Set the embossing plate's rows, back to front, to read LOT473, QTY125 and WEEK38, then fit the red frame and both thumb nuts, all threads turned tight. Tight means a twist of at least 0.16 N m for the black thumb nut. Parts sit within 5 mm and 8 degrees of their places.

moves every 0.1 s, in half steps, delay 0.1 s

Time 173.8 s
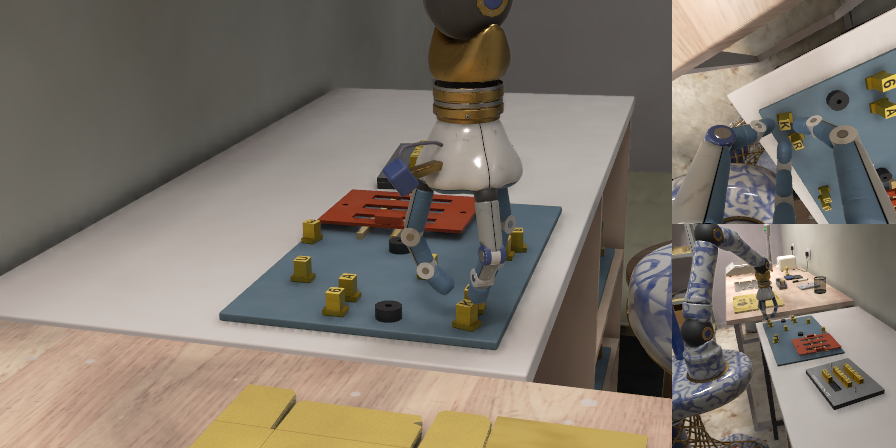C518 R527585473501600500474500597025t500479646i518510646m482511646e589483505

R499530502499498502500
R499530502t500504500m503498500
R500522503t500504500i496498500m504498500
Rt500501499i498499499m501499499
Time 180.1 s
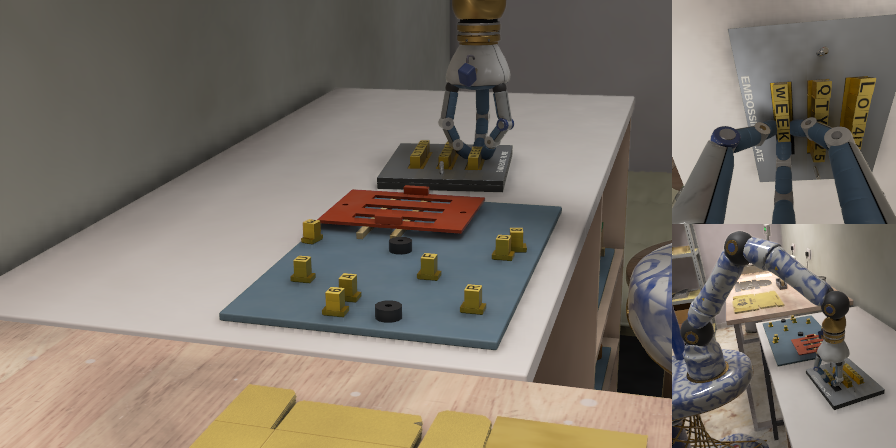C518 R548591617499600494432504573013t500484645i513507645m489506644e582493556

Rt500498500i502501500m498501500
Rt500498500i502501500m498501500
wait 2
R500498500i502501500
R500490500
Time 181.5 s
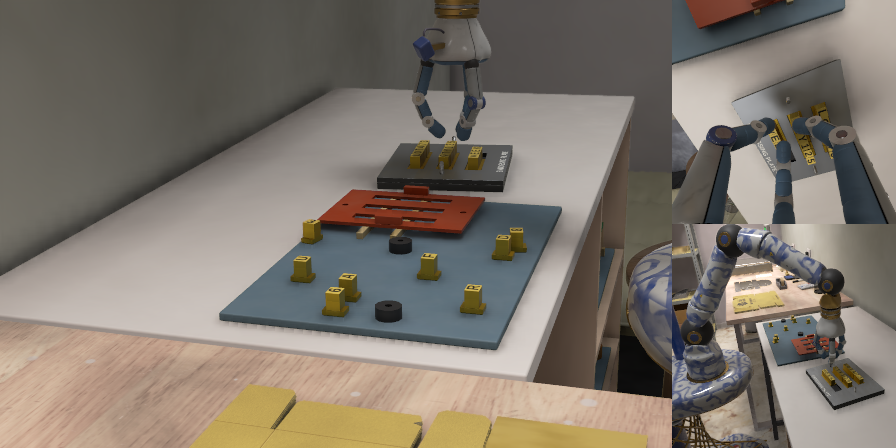C518 R536580601498600496462503592024t500479647i517510646m482510646e583487545

R417500383501576498500
R417500383501578498500
R417500383501578498500
R419500387501578498500
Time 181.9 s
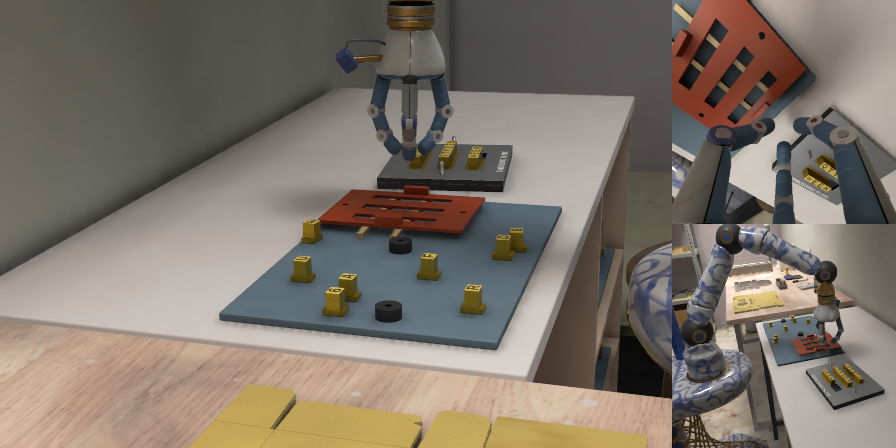C518 R519580577498600499516501599025t500479647i518511646m482510646e579487532

R420500386500578500500e463522434
R419500385500576500500
R419502387498576499500
R427506399498568499500
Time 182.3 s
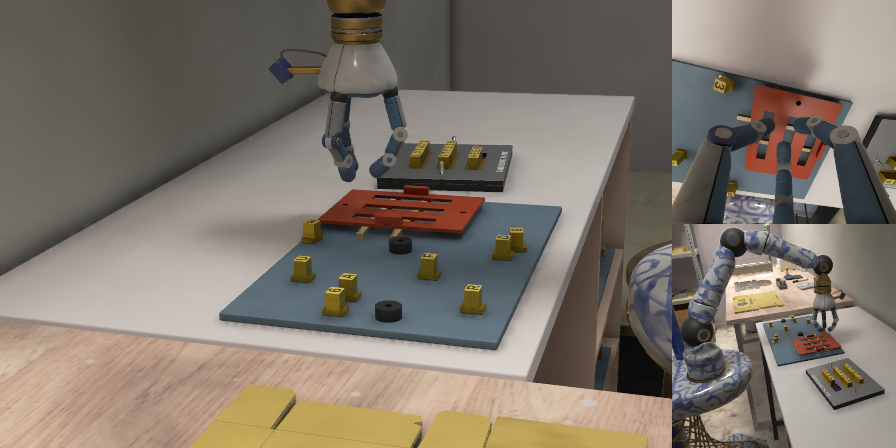C518 R502580554499600501565500576026t500479647i518511646m482510646e572491518

R440510418498558499500
R459518443498540499500
R475524467500524500500
R490520487499510502500
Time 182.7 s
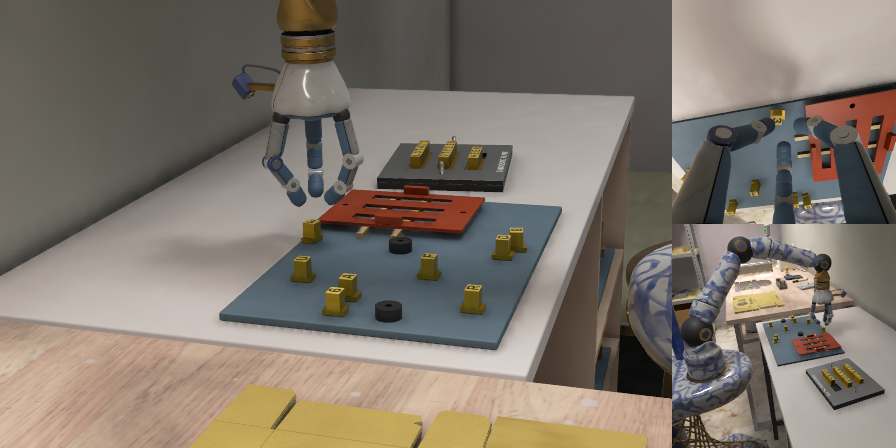C518 R491583538501600501588499548026t500479647i518511646m482510646e564499509

R498512496
hold
R500502500500500500500
hold
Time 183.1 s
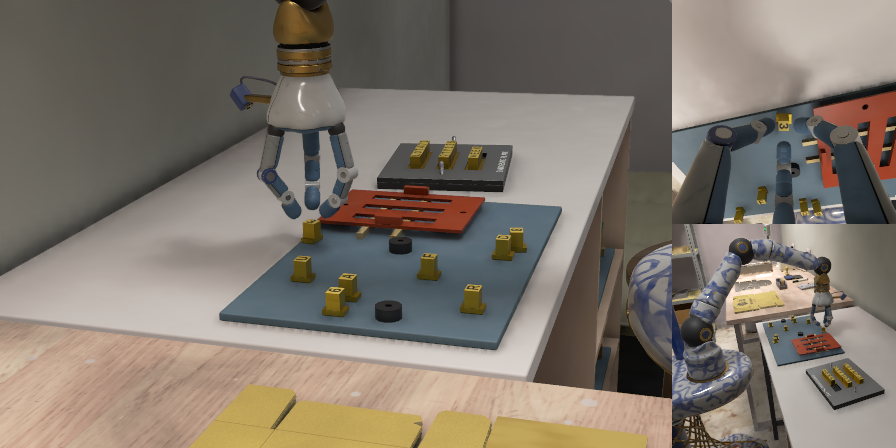C518 R490585537500600500589500546026t500479647i518511646m482510646e563500508

hold
hold
R502514501t500505500i496498501m503498501
R503530500
R503532500t500505500i496498500m504498500
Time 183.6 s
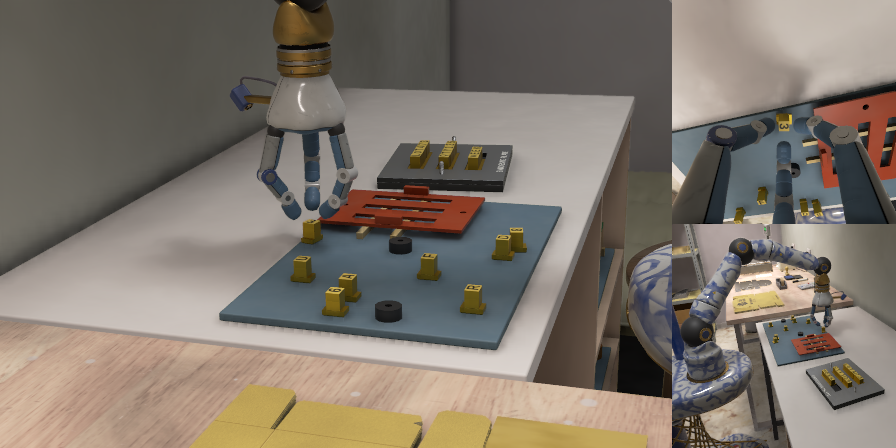C518 R490586537500600500589500546024t500480647i518510646m482510646e562501508

R501522498t500501499m502499499
R500512500t500504498i495497497m505497497
Rt500506497i492495496m507496496
Rt500504499i495496498m505497498
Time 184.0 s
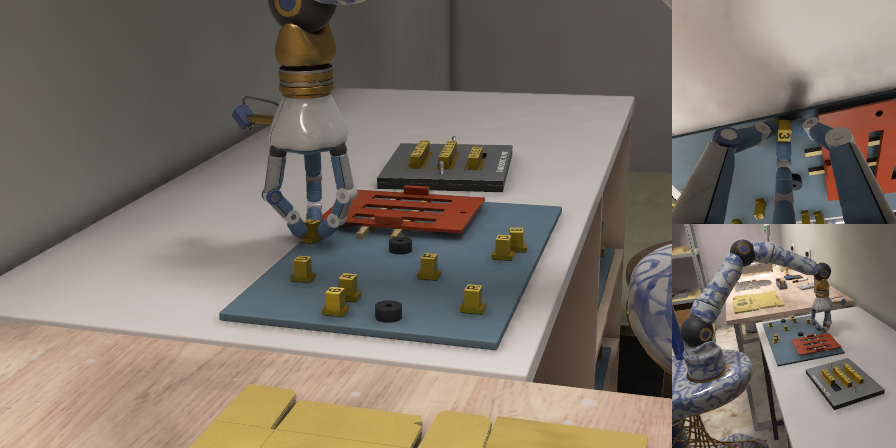C518 R490591537500600500589500546016t500485646i514509646m486508646e561502508

Rt500504499i495496498
Rt500504498i495495497m503498498
hold
hold
R500492500
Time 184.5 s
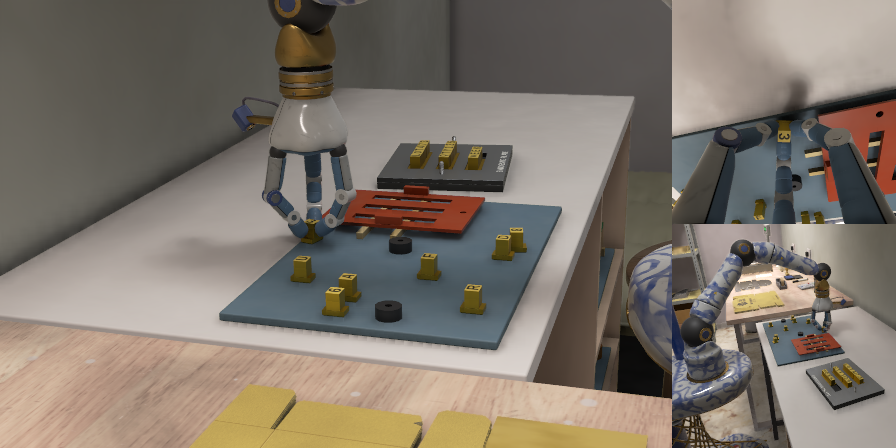C518 R490591537500600500589500546012t500485646i513508646m489506644e561502508

R502480501500498500500
R502458504
R507442511500494500500
R520444526500482500500
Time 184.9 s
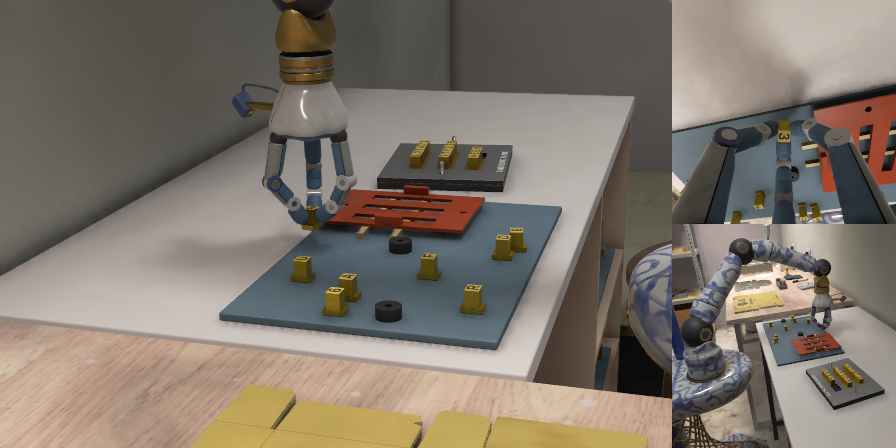C518 R491586538500600500588500547012t500485646i513508646m489506644e563500508

R535460549500468500500
R550480574500452500500t500506498i494494496m505498498
R564492593500440500500t500507497i493493495m506497497
R572498605500430500500i492493495
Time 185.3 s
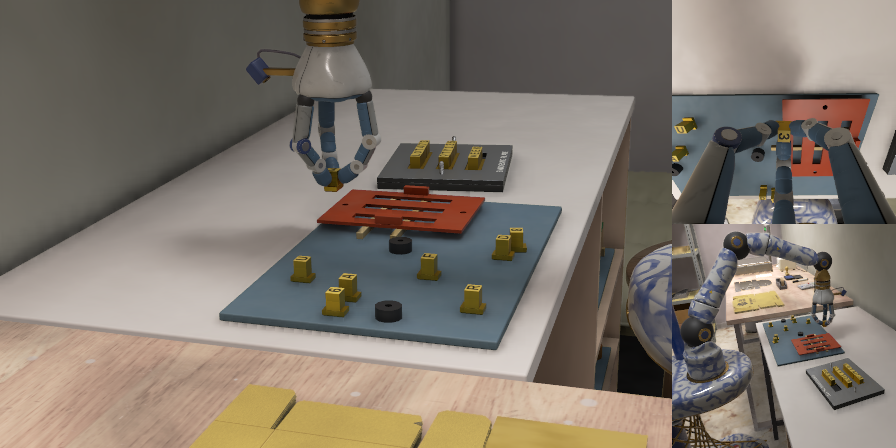C518 R499579549500600500573500569012t500485646i513508646m489506644e568494514

R574498609500428500500
R574500609501428498500
R577500612501426498500
R577498612501426498500
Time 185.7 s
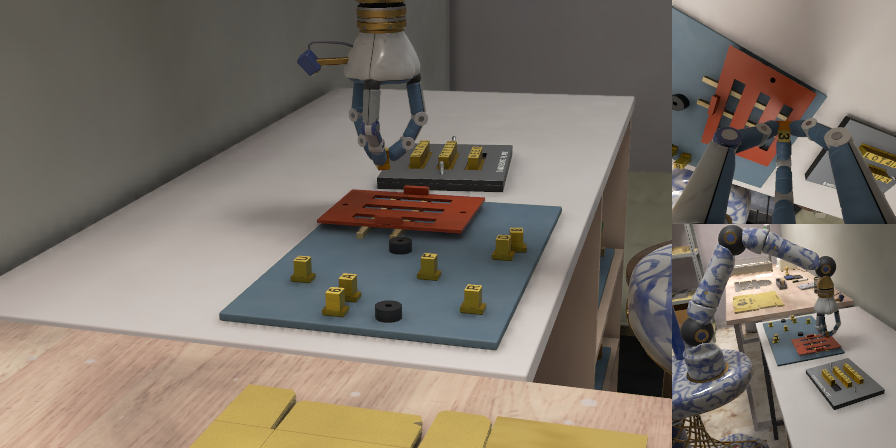C518 R514579572499600500530500595011t500486646i513508646m490506644e576488526

R577498612501426498500
R577500609501426498500
R575500610500426500500
R574498609500428500500
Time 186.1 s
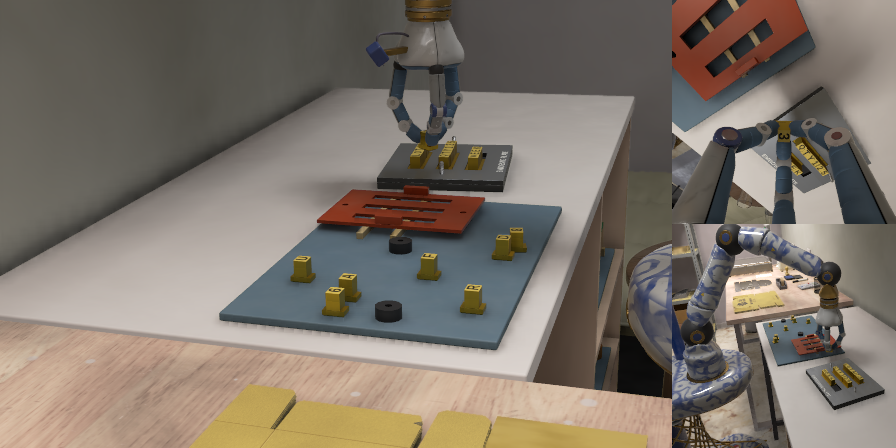C518 R530579595500600500477500597011t500486646i513508646m490506644e581487537

R572500605501430498500
R565504594501438498500
R552508573500450500500
R535514549502466501500
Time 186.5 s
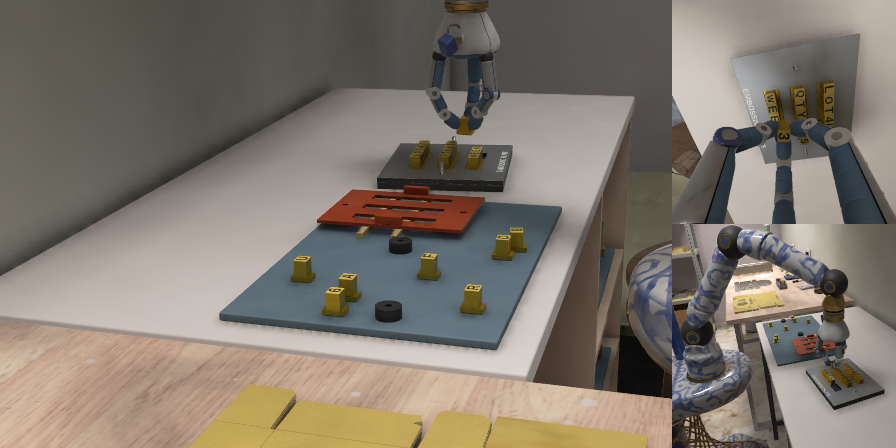C518 R545579615500600499436501577011t500486646i513508646m490506644e584488549

R520520529503480500500i493492496m505496497
R507518511501492498500t500506497i495493496m504497498
R500510503t500505498i496494498m502498499
R500504500
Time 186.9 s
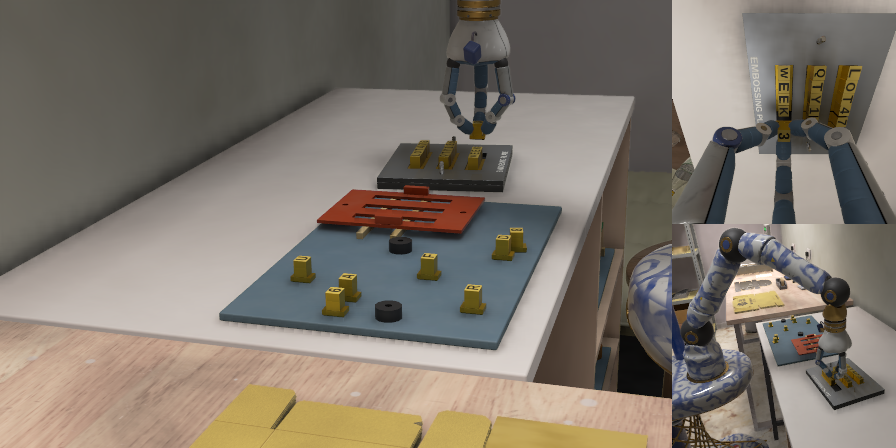C518 R548583620500600500426500568012t500485646i513507646m490506644e584490554

hold
R500500500i495495497
hold
hold
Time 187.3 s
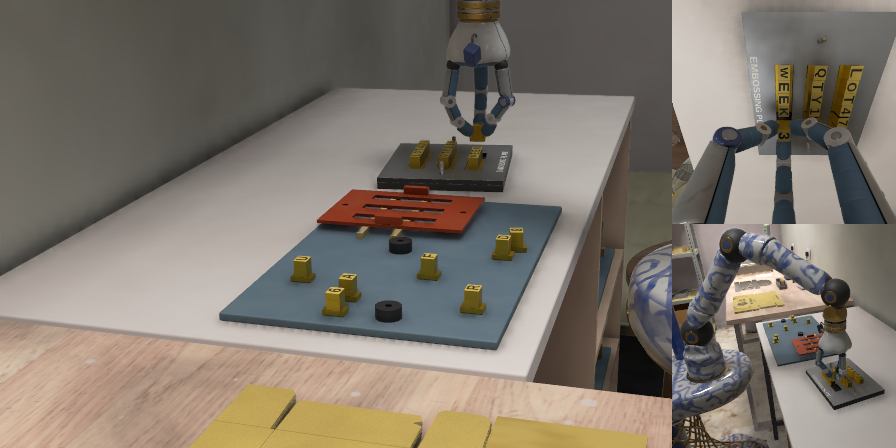C518 R548583621500600500427500568012t500485646i513507646m489506644e584490554

R502508504496496502500
R502518507492494504500e492512516
R501524506
R498522499
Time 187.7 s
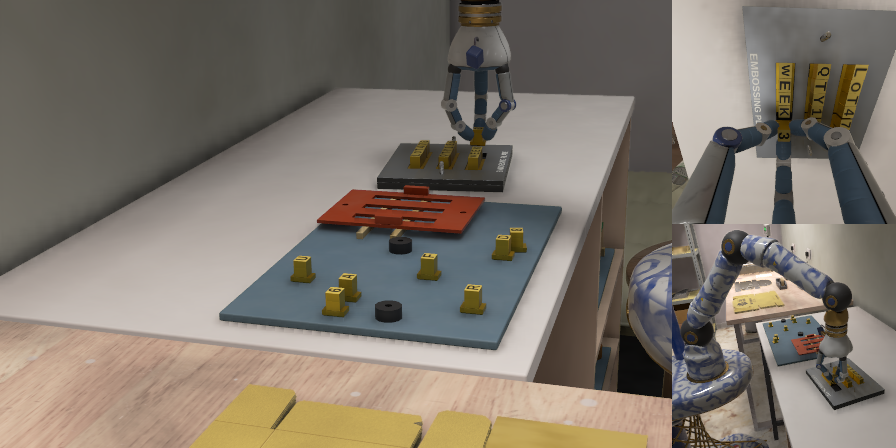C518 R549586622499600496425501566012t500485646i513507646m489506644e583492556

R501520496
R501516498
R501514498
R498512499
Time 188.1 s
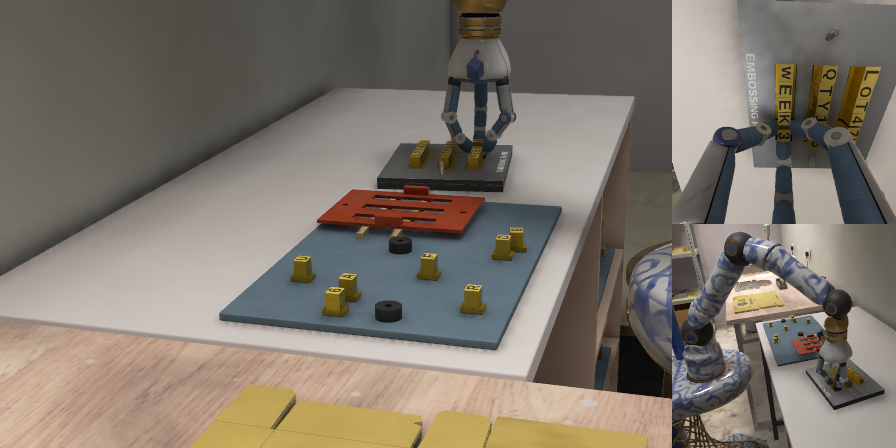C518 R549590621499600496425502566012t500485646i513507646m489506644e582493557

hold
R500502500
hold
hold
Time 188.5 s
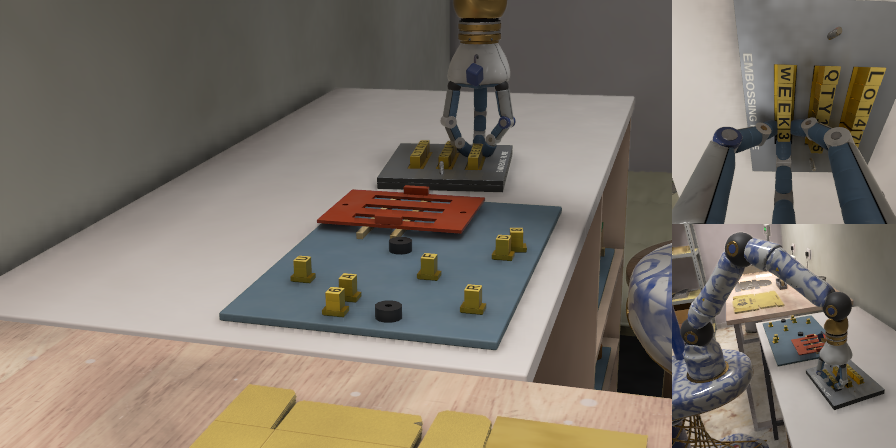C518 R548591621499600496425501566012t500485646i513507646m489506644e582493558

Ri496495497m501498499
Rt500502499i498498499m501499500
Rt500499500i501500500m500501500
Ri501500500m499501500
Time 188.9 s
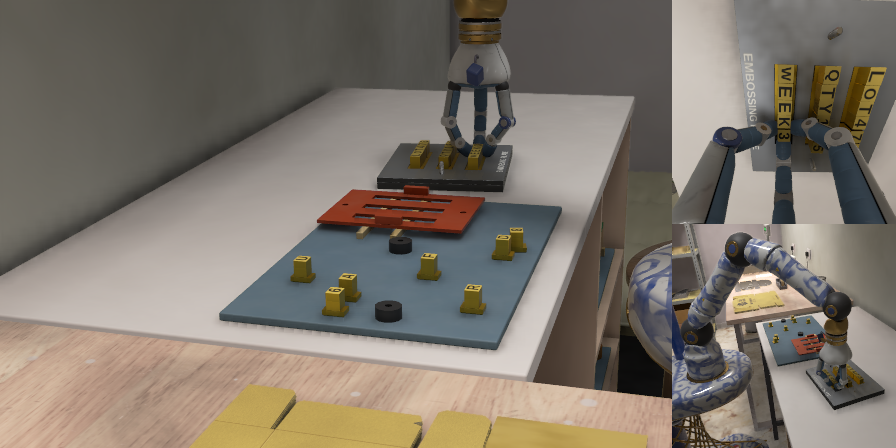C518 R548591621499600496425501566013t500485646i514508646m489506645e582493558

Rt500498500i502501500m498501500
Rt500498500i502501500m497501500
Rt500497500i503501500m497501500
Ri502501500
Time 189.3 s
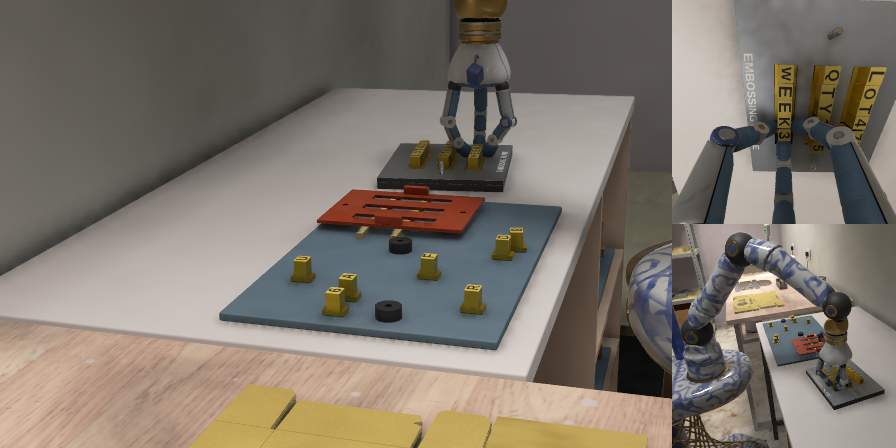C518 R548591621499600496425501566017t500483646i516509646m487507645e582493558

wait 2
Ri501501500
R500494500
R500484500
R500464497500496500500t500499500i501501500m499501500
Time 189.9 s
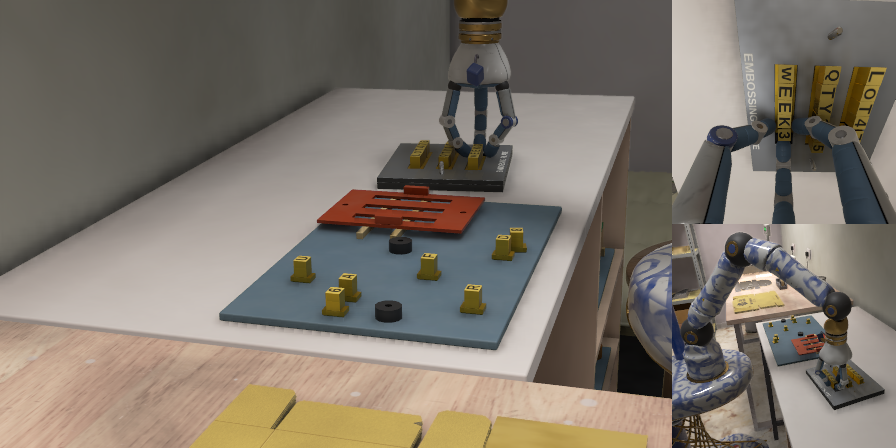C518 R548591621499600496425502566021t500481646i517510646m485508645e582493558

R499446492500492500500m498502501
R501450477500478500500m497502501
R500466462500462500500t500499500m498502501
R497484443500444500500m498501501
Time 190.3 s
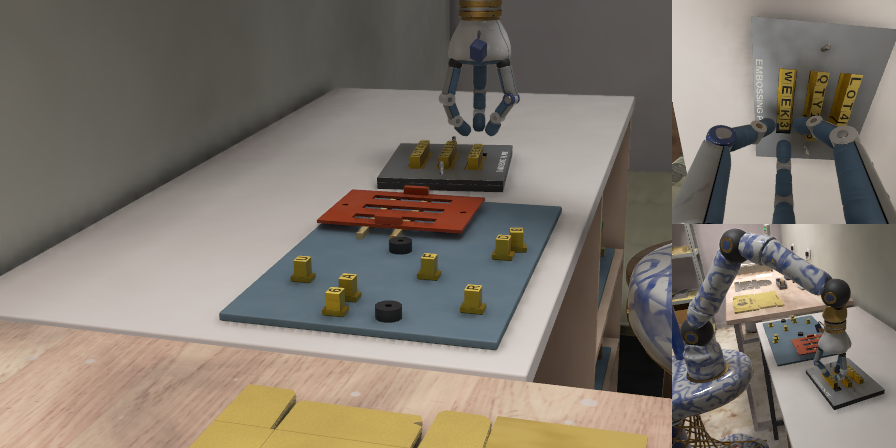C518 R548582619499600496420501560023t500480646i518510646m484509645e585490554

R498494429501430498500
R499498422501422498500
R499498419500420500500
R500500418500420500500
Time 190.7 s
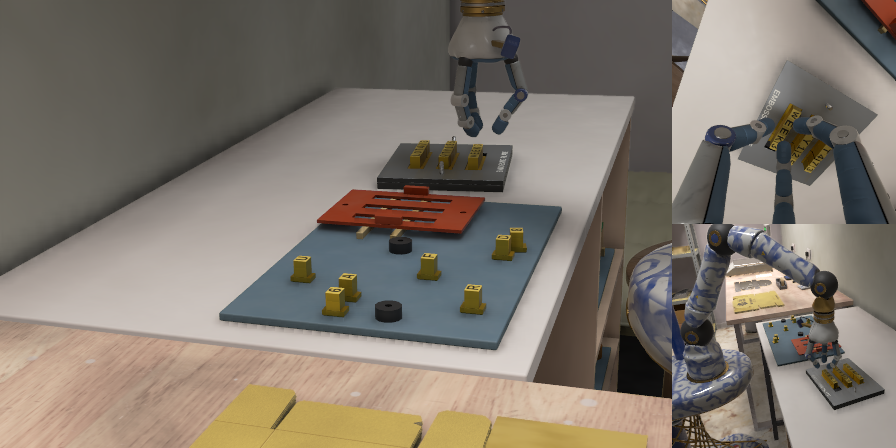C518 R548580605501600497402501518025t500479646i518510646m482510646e591484547

R497500418500420500500
R497500418500418500500
R499500419500418500500
R499498419500420500500
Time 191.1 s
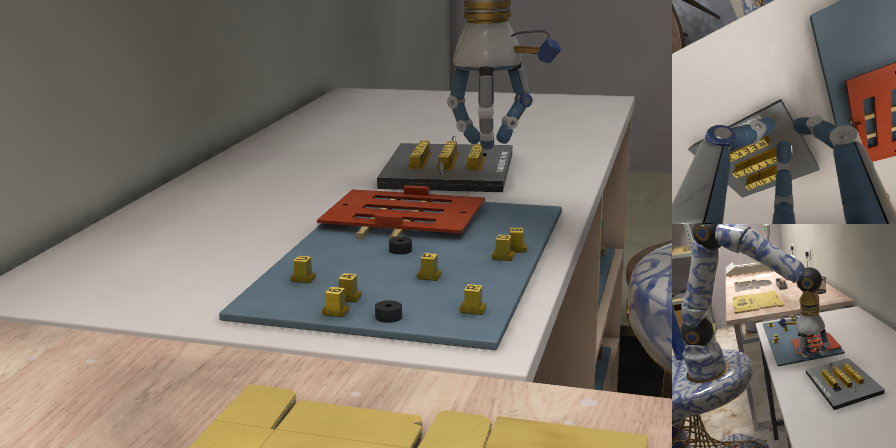C518 R548580588501600499408501461025t500479646i518510646m482510646e598480539

R497498418500420500500
R499500419500420500500
R499500419500418500500
R500498418498418499500
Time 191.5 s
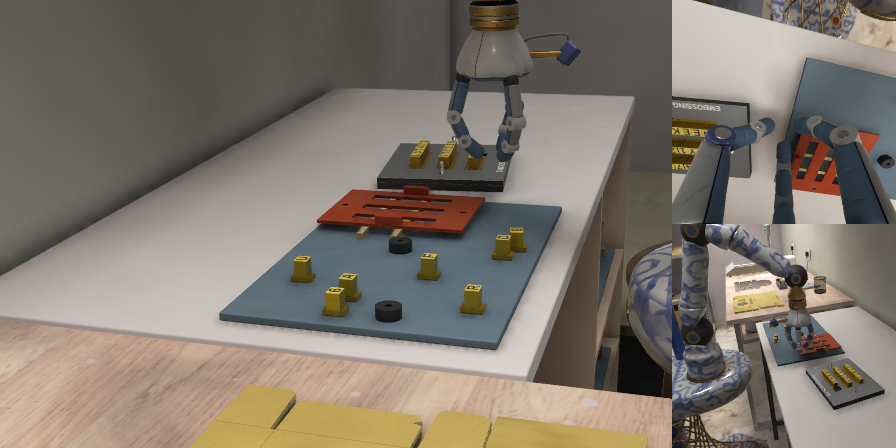C518 R547580572501600501445501416025t500479646i518510646m482510646e605477532

R499500419498420499500
R499500419497422500500
R499500419499420502500
R499498419499418502500
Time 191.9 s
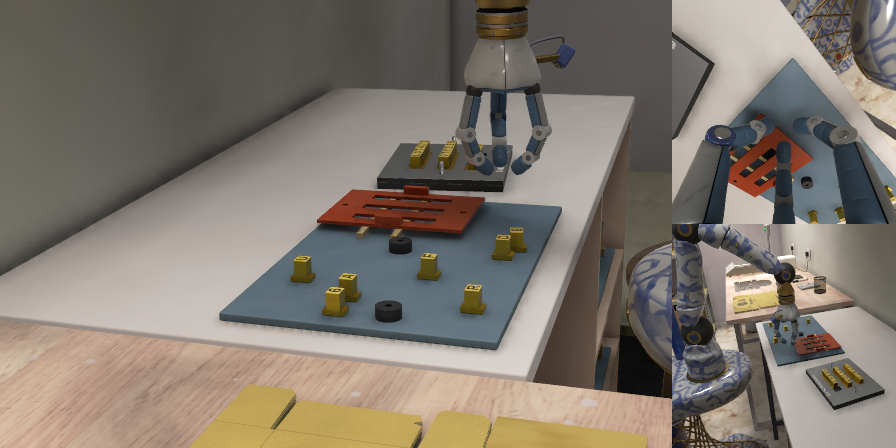C518 R547580554501600501500501400025t500479646i518510646m482510646e610475527

R499500419497420500500
R500500420497422500500
R499500422497422500500
R500502428498426499500
